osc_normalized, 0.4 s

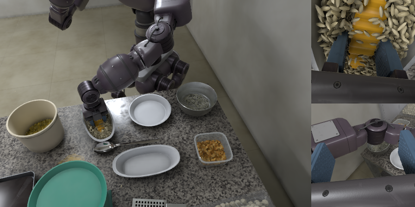R 455 98 1290, -1 100 -7, 99 0 -15, 94. L 756 246 821, 1 0 -100, -85 52 0, 42. Camera 1116 799 1594, -55 -38 -74, -55 84 -2

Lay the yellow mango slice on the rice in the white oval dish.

[0.000, 0.000, 0.000, 0.000, 0.000, 0.000, -1.00, 0.000, 0.000, 0.000, 0.000, 0.000, 0.000, 0.13]
